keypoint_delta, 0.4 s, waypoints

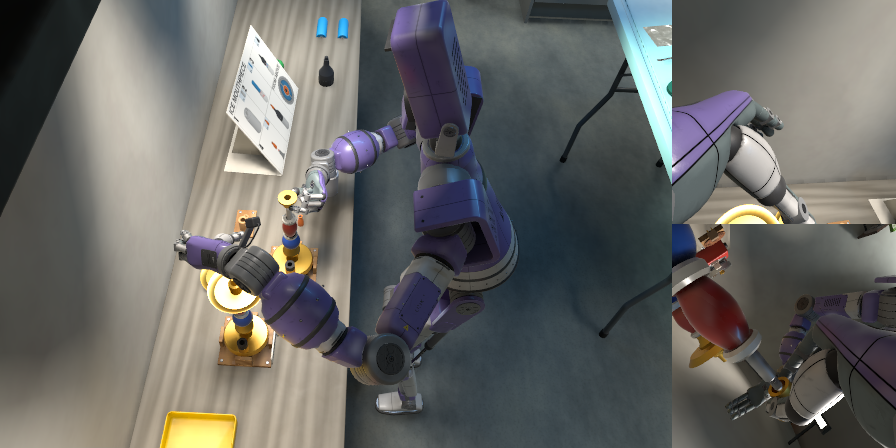R -94 1215 955, -72 -43 -55, 60 2 -80, 14, tips 16 26 124, 15 63 125, 7 45 62, -10 43 56. L -238 1047 734, -3 64 76, 100 0 4, 96, tips 15 12 123, 21 -106 124, 4 -106 125, -13 -107 122. Base. Camera 1522, 1 81 59, 100 -2 0

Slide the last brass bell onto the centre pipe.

R500531500509500490493500511t500520494i503481493r500500500 B500500500
